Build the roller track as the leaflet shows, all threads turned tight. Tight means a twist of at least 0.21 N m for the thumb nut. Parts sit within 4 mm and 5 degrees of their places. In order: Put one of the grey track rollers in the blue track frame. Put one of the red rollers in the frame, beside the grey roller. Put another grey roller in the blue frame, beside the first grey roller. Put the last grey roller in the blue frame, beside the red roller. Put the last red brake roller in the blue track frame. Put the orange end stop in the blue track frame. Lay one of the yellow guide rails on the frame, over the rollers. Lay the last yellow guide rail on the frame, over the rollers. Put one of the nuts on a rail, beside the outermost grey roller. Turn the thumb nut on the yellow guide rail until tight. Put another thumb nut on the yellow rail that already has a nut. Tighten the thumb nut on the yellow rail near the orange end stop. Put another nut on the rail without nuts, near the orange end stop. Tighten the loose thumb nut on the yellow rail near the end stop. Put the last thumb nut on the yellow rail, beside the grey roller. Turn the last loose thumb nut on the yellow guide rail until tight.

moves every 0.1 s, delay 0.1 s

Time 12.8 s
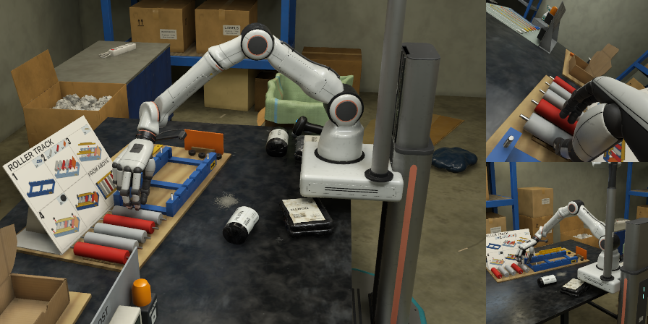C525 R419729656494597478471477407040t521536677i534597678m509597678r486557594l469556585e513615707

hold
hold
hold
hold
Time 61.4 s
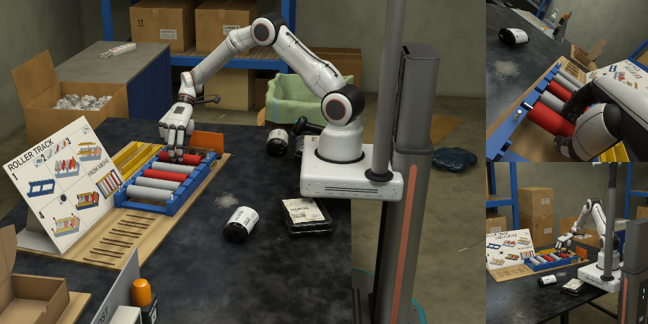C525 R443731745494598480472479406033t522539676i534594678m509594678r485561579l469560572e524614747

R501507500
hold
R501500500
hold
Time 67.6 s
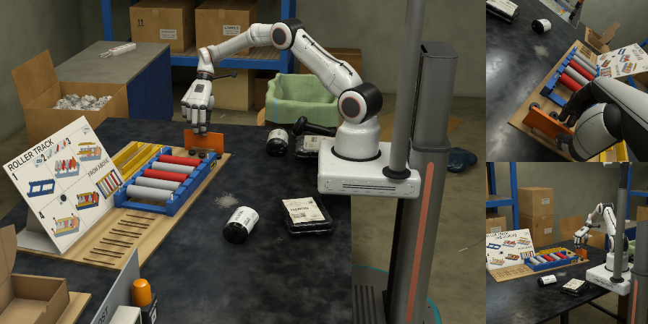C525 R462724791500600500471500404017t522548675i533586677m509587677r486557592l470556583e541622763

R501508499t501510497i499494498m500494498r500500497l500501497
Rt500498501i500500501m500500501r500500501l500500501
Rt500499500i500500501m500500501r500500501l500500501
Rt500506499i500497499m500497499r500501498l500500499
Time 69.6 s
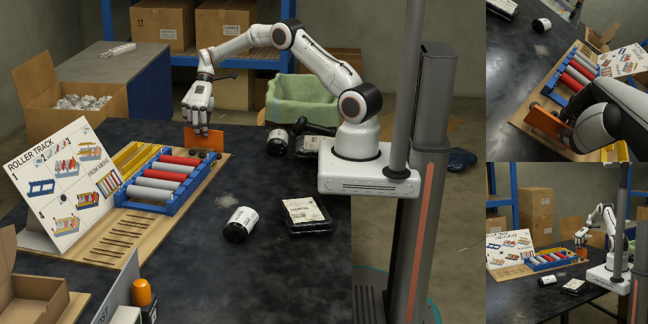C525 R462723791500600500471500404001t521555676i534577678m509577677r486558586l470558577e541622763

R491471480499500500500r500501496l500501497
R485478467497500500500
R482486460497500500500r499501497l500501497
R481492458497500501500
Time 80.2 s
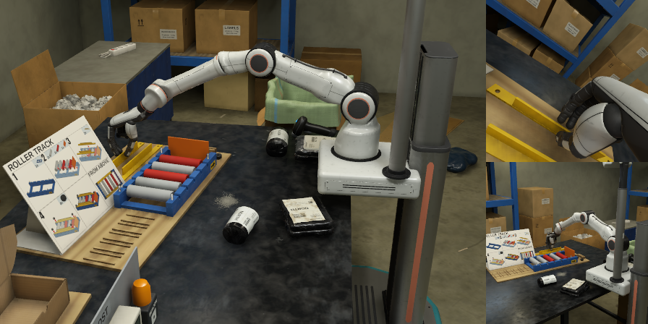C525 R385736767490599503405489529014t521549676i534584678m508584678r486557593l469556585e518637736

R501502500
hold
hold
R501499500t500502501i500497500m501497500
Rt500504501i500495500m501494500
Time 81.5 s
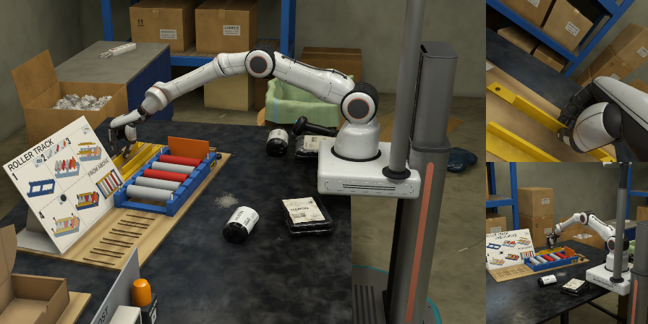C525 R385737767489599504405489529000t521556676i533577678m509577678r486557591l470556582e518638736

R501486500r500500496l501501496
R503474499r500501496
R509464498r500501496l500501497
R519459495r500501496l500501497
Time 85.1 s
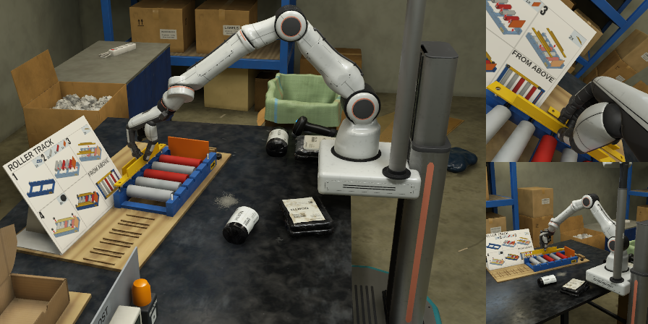C525 R413718719494600502404494528000t521556676i533577678m508577678r486561580l469559572e539602714

R500503500
R501504500
R502505500500499501500
R502504501
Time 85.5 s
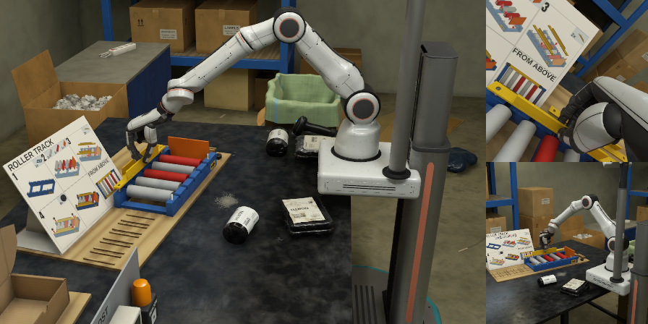C525 R412721719494600502404494528000t521556676i533577678m508577678r486561580l469559572e538603714

R501504501
R500503500
R501504500
R501503500
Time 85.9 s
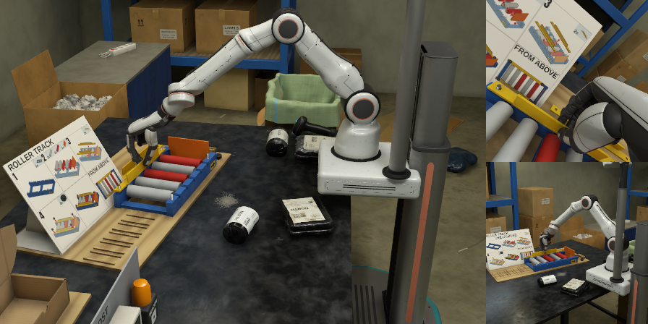C525 R412723719493600502404493527000t521556676i533577678m508577678r486561580l469559572e537604714

R501504501
hold
R501498500
R501498501
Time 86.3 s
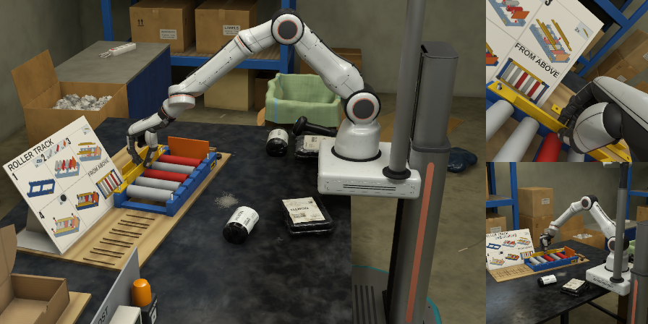C525 R413724719493600502404493528000t521556676i533576677m508576678r486561580l469559572e536605714

hold
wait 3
Rt500520493m500491496
R501499500t500510497i499496499m500496498
Rt500499500i500501500m499500500
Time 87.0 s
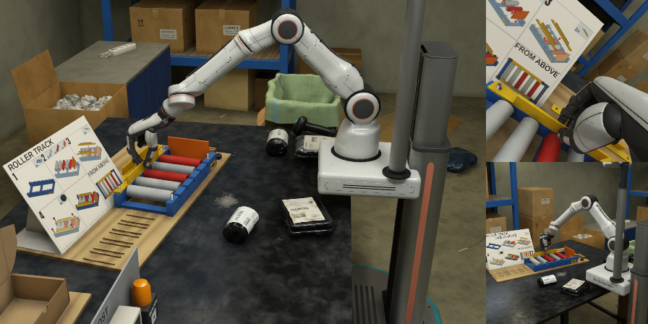C525 R413724719493600502404493527000t521556676i533577677m509576678r486561580l469559572e536605714

Rm499501500
Rt500499500i500502500m500502500
Rt500499500i500502500m500502500
Rt500498500i500503500m500503500
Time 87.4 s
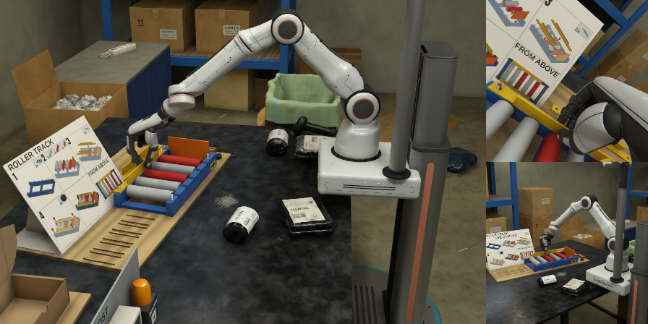C525 R413724719493600502404493528004t521553677i533579678m508578678r486561580l469559572e536605714

Rt500495500i500504500m500505500r500500504l500500504
Rt501496500i500504500m501505500r500499506l500499505
Rt501498500r500495507l501497508
Rr500497507l501498505
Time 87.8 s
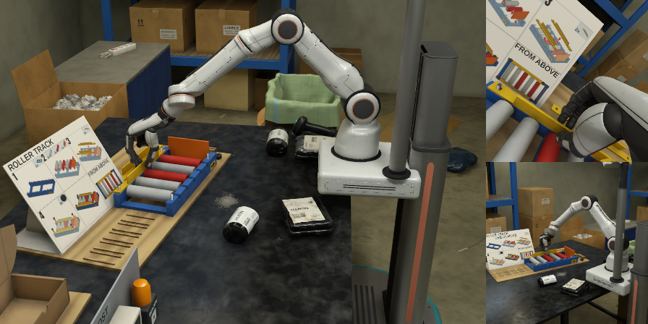C525 R412724719493600502404493528013t521549677i533583678m509584678r486560585l469558577e536605714

Rr500501505
Rr500501505l500500502
R501496501l500500502
R501491501l500500502
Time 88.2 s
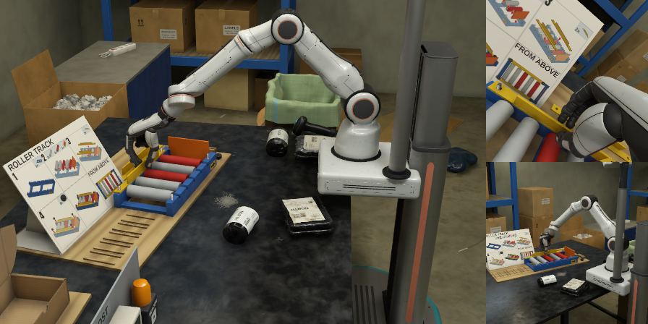C525 R413724719493600502404493527014t521549677i533584678m509584678r486558592l469556582e536605714

R501482502r500499501
R500475505l501499501
R497476513l501499501
R494485523500500499500l501499501
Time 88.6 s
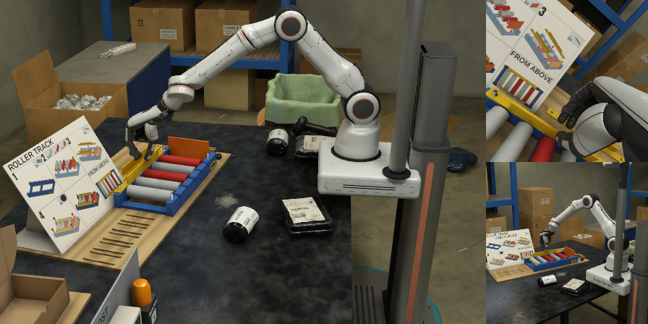C525 R412716720493600502404493527014t521549677i533584678m509584678r486557594l469556584e539602715

R491498534499501498500
R488508541
R487514546499501499500
R487515547500500499500
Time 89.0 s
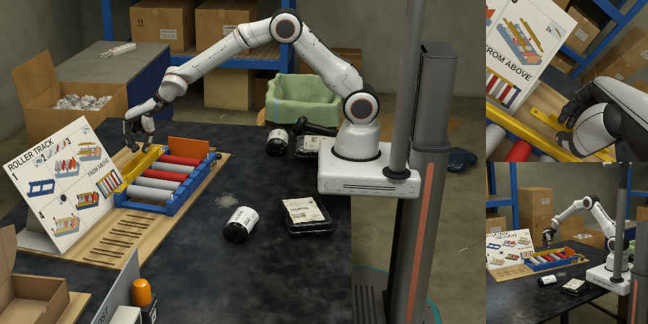C525 R407717736496600501404496528014t521549677i533584678m509584678r486557594l470555584e536605720

R488515547500500499500
R489515543
R490514538500501500500
R492513530
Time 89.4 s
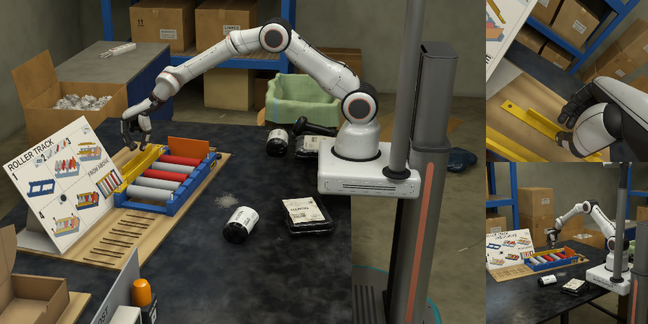C525 R402724755498600500404498529014t521549677i533584678m509584678r486557594l470555584e529615729

R495510520501500501500
R498507511
R500504504
hold
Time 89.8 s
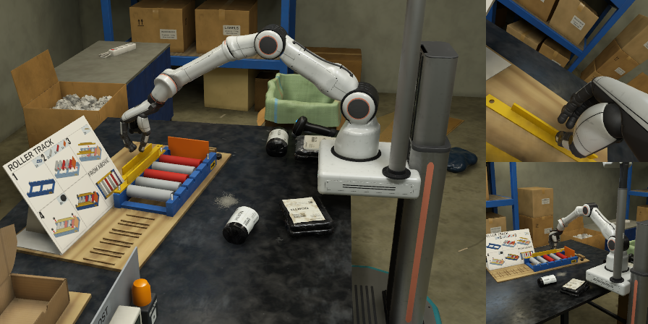C525 R400728762498600500404498529014t521549677i533584678m509584678r486557594l470555584e526621734

hold
hold
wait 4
R501504499
R501509499
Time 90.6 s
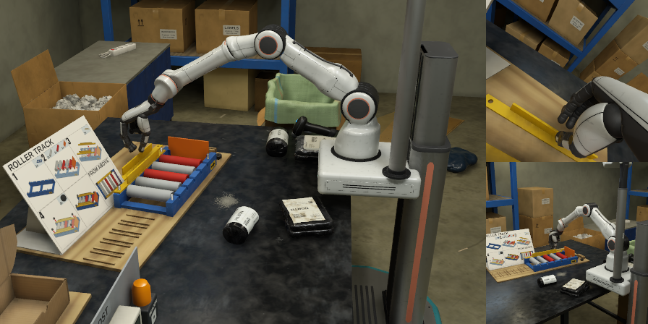C525 R400729762498600501404498529014t521549677i533584678m509584678r486557594l470555584e526621734

R501515499
R501517500
R502514500
R501508500
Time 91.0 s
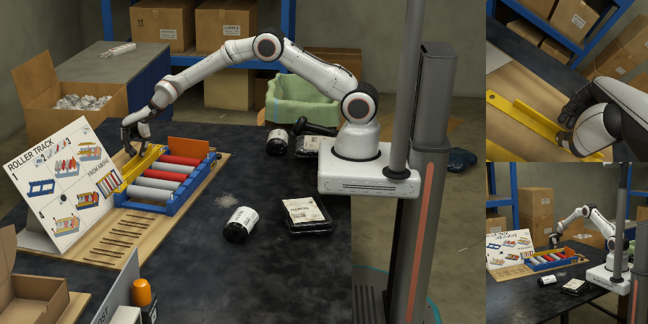C525 R400735762498600501404498529014t521549677i533584678m509584678r486557594l470555584e524624734

hold
hold
hold
hold
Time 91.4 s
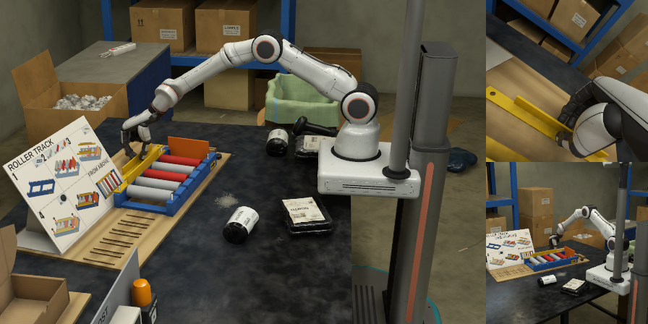C525 R400737762498600501404498529014t521549677i533584678m509584678r486557594l470555584e524625734

Rt500503500i500499500m500497500
Rt500505500i500496500m500495500
Rt500505500m500495500
Rt500505500i500496500m500495500
Rt500504500i500496500m500494500
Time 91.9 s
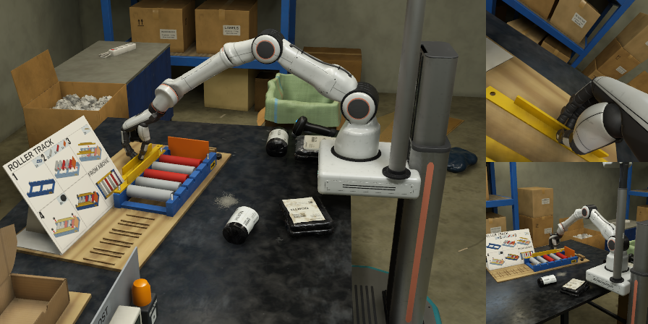C525 R400737762498600501404498529005t522554677i533580678m509580678r486557594l470555584e524625734

Rt500505500i500496500m500500499
Rt500500499i500498500
Rt500509497i499498499m499494498r500500498l500500499
Rt501517494i498493497m499490497r500500496l501501496
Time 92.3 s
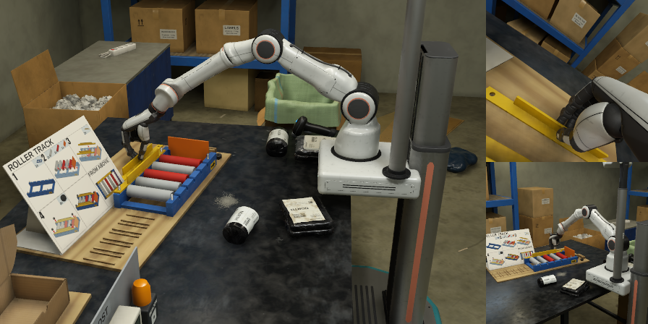C525 R400737762498600501404498529003t522554677i534578678m509579678r486557594l470555584e524625734

Rt502524491i498490496m499488495r500500496
R501498500r500500496l501501496
R501493500r500500496l501501497
R501485500m499489495r500500496l501501497
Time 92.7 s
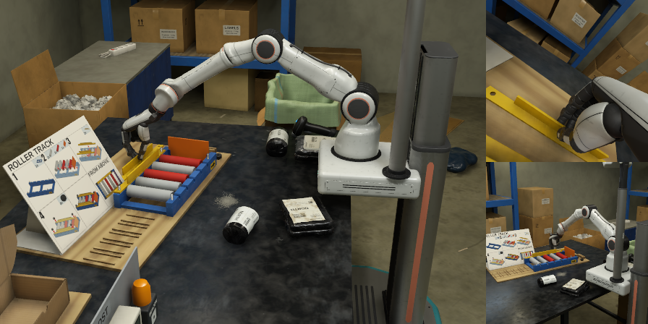C525 R400737762498600501404498529000t521556676i533577678m509577678r486557589l470557579e524625734

R501471500r500501496l500501497
R503459498r499501496l500500497
R509452493r499501496l500501497
R516451487
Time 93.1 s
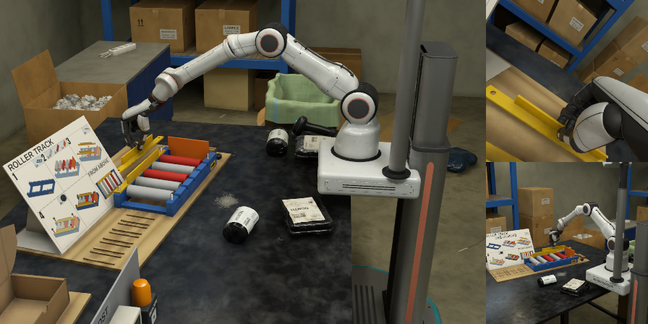C525 R401724762497600501404497529000t521556676i533577678m509577678r486558584l470558575e527620733

R527460479500500499500r500501497l500501498
R536471471499500498500
R541484467t502522492r500502498l500501498
R542491465499500498500
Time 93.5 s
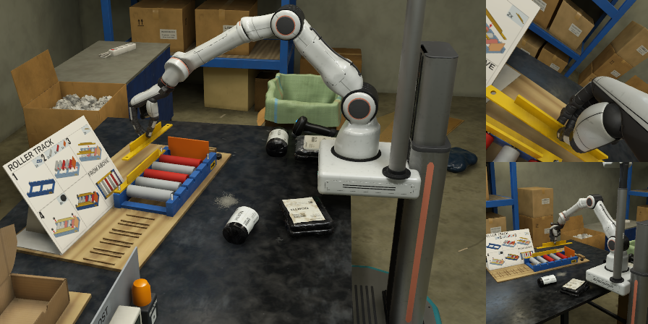C525 R413709752497600501404497529000t521556676i533577678m509577678r486558580l469559573e538604728

R542496463499500497500
R540496462m499488494r499502499
R540496460500500497500
R538496459
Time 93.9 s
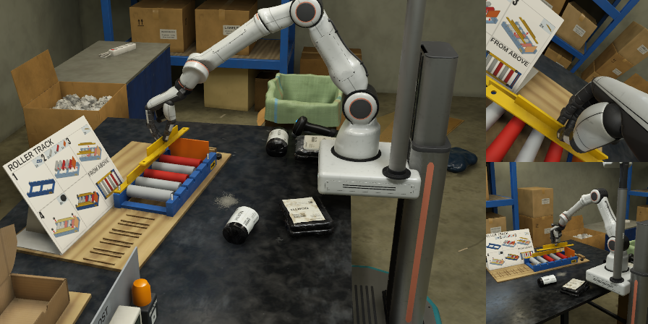C525 R430707736499600500404499529000t521556676i533577678m509576678r486561579l469560572e552592721

R537496457499499497500
R534498457
R532504458
R530511462499500498500
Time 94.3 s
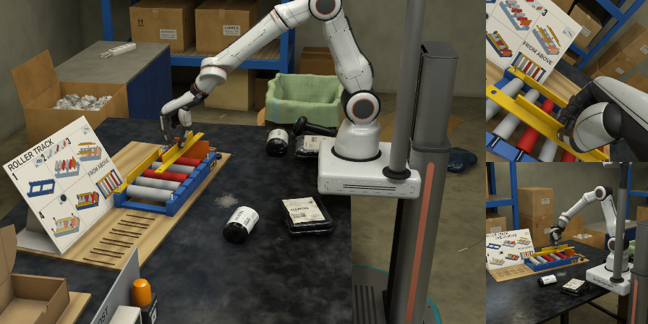C525 R445706718500600500404500529000t521556676i533577678m509576678r485561579l469560572e564586714

R523518472
R514522483
R507520491
R503513497
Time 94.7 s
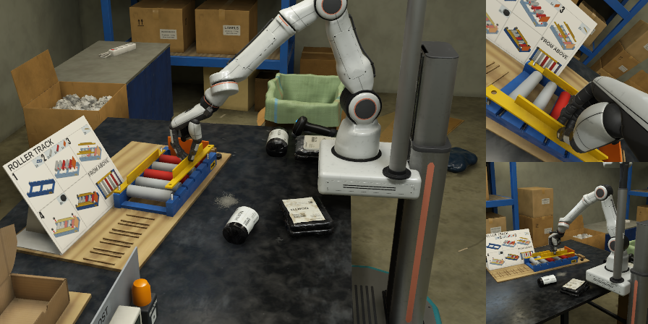C525 R454714707502600500404502529000t522556676i533577678m509576678r485561579l469560572e567585711

R502506499
hold
hold
hold
R501498501
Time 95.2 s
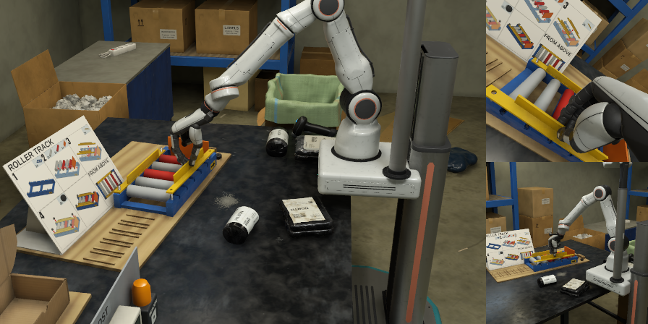C525 R454717706502600499404502529000t521556676i533577678m509576678r485561579l469560572e565586711

hold
R501498502
hold
hold
hold
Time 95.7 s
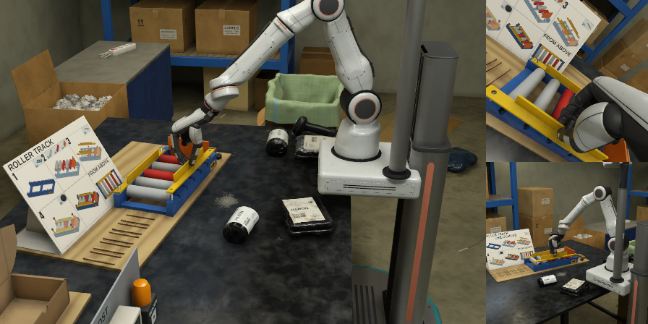C525 R454717707502600499404502529000t521556676i533577678m509576678r485561579l469560572e565586711

R501499500
R499501500501499500500
R498503499501498500500
R499503499500498500500
R500504500
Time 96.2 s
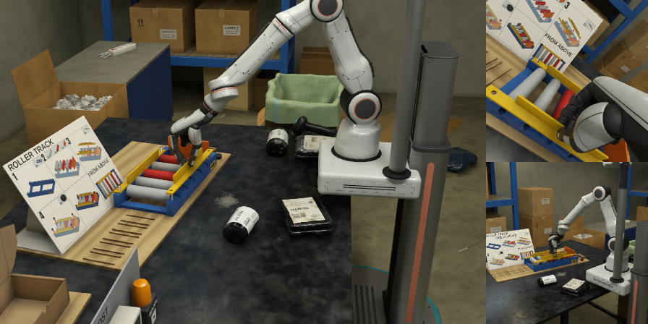C525 R453718707502600500404502527000t521556676i533577678m509576678r485561579l469560572e564586711

R501504500
R501504500
R501503500
R501504501
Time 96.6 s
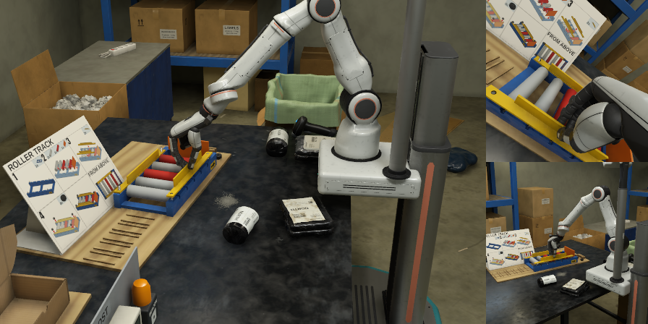C525 R453720706502600500404502526000t521556676i533577678m509576678r485561579l469560572e562587710

R502504501
R502504501
R501504500
R501504500
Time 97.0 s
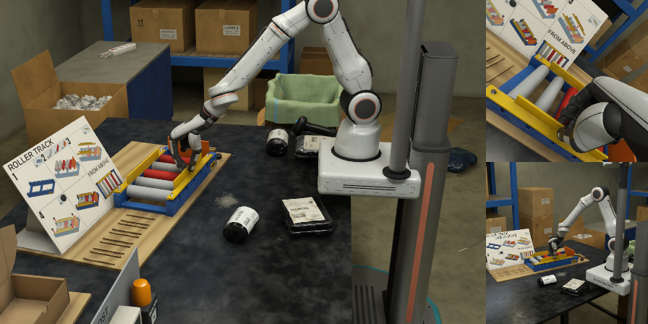C525 R453723706502600500404502526000t521556676i533577678m509576678r485561579l469560572e561587710

R501503500
hold
R501498501
hold
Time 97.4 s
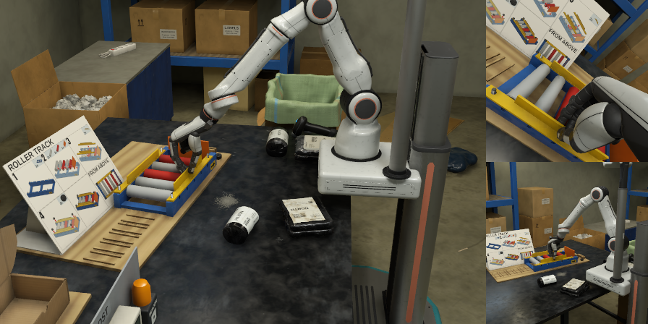C525 R453724706502600500404502526000t521556676i533577678m509576678r485561579l469560572e560588710

Rt502521492m499487493
hold
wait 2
Rt502521493i498492497m499488494
R501499500t501510497i499496498m499494497
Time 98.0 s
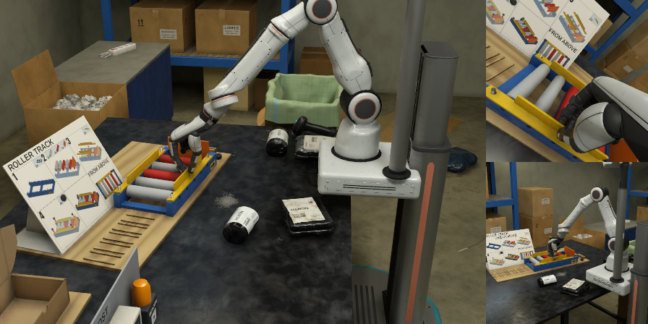C525 R453724706502600500404502526000t522556676i533577678m509576678r485561579l469560572e560588710

Rt500499500i501500500m499500500
Ri500501500m500501500
Rt500499500i500502500m501502500
Rt500499500i500503500m501502500
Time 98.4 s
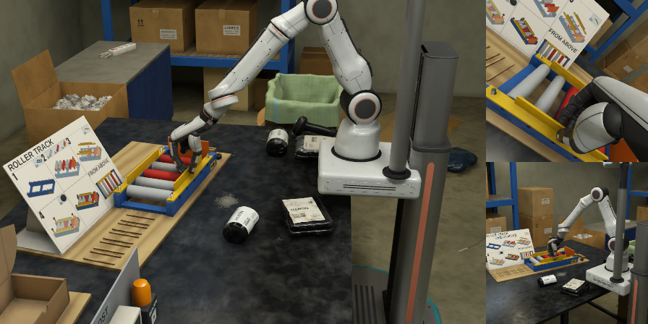C525 R453724706502600500404502527003t521553677i533578678m509577678r485561579l469560572e560588710

Rt500498500i500504500m500503500
Rt500491499i500509500m500509500r500499502l500499502
Rt500486499i500513500m500514500r500497509l501497508
Rt500487500i500513501m500514500r500498506l501498505
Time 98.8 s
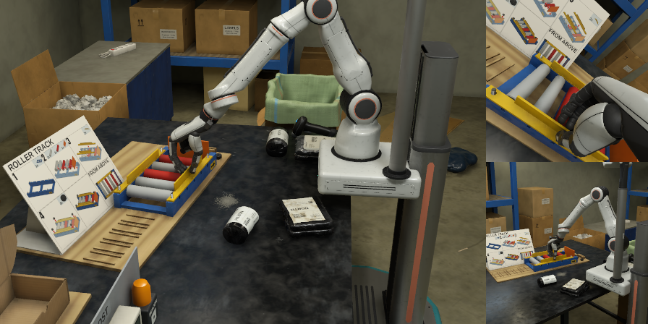C525 R453724706502600500404502527016t521547676i533585677m509584678r486560581l468559573e560588710

R501499501r501496506l501498507
Ri500503500r501497505l501499506
hold
Rr500500503
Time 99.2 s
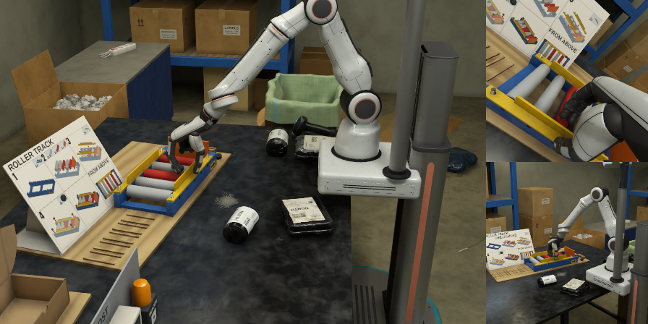C525 R453724706502600500404502527037t521537677i533596678m509596678r487555590l470556583e560588710

Rr499501502l500500501
hold
Rr500501502
R501496500
R501491500r500501501
R501482505500500499500
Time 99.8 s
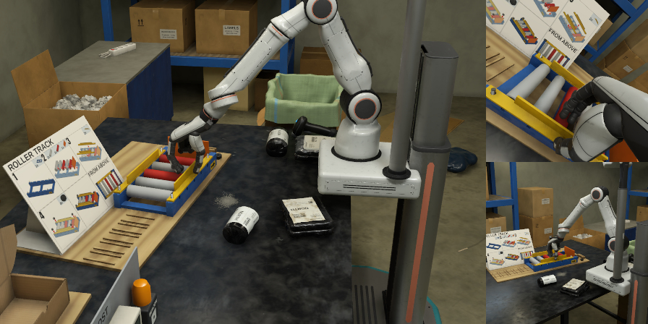C525 R453723706502600500404502527038t521537677i533596678m509596678r486557593l469556584e560588710

R502474511500499498500
R502475519500497497500
R503481526499495496500
R503487530499495496500
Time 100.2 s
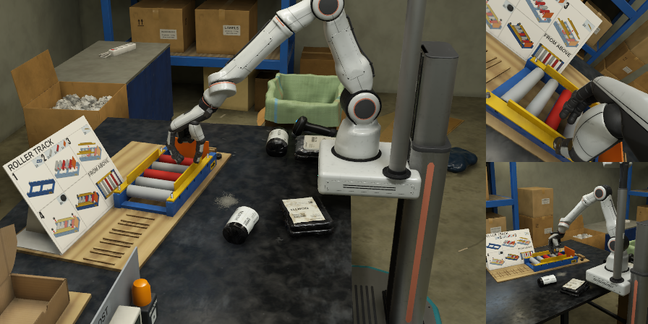C525 R453714711505600500403504525038t521537677i533596678m509596678r486557594l469556584e566585712

R503490531499493497500
R504493532499492497500
R504495534499492498500
R504496533498491499500
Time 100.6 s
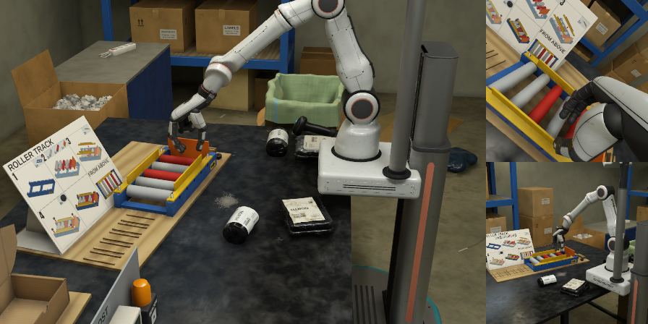C525 R455710724510599500402510515038t521537677i533596678m509596678r486557594l469556584e567585717

R504496535498491499500
R505496536498491500500
R506497539498490501500
R506496544499488502500
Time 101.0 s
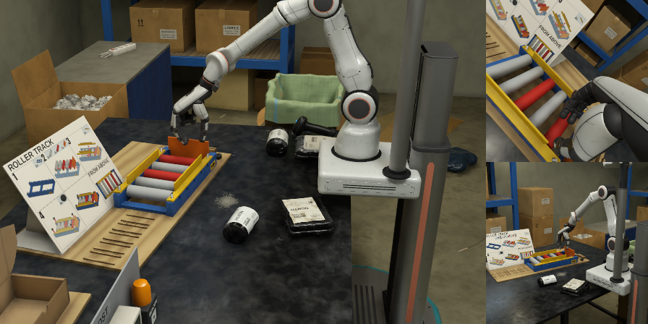C525 R456709739512599498401512502038t521537677i533596678m509596678r486557594l469556584e566585723

R506497547499488503500
R507500551499487504500
R507507549500487505500
R507519544501487506500
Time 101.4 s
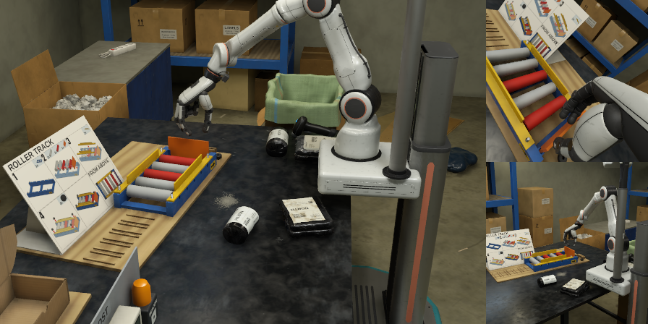C525 R458708760508600498402507483038t521537677i533596678m509596678r486557594l469556584e564588732

R506530534501487505500
R504540521501489504500
R502542511501491503500
R503537504502495501500
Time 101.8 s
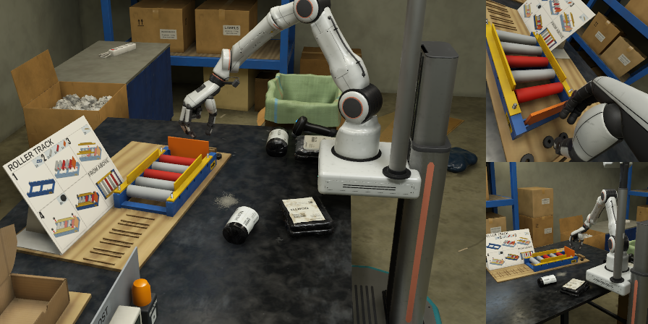C525 R460720775501600499406500465038t521537677i533596678m509596678r486557594l469556584e557595744

R502527500501498500500
R501516498
R501509499
hold
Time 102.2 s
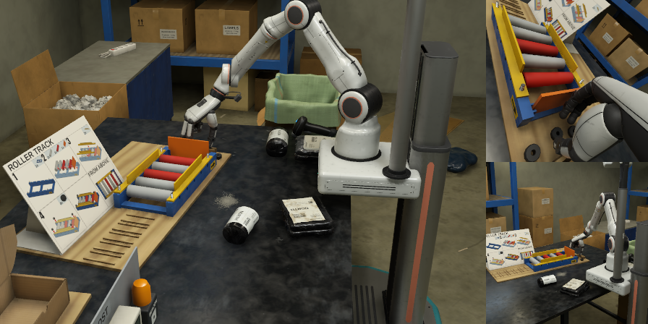C525 R460733776501600499408500460038t521537677i533596678m509596678r486557594l469556584e552601749

hold
hold
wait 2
R500499498
hold
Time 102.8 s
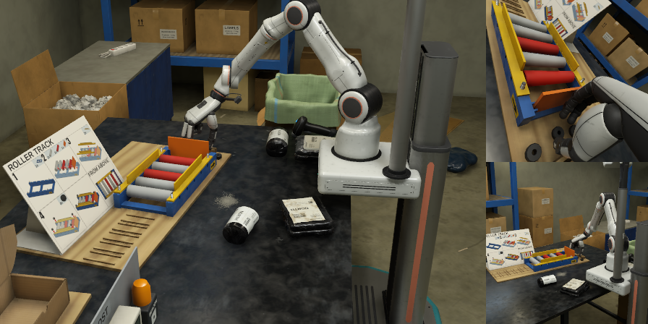C525 R460734776500600500408500460038t521537677i533596678m509596678r486557594l469556584e551601749

hold
hold
R502503501
R503507502
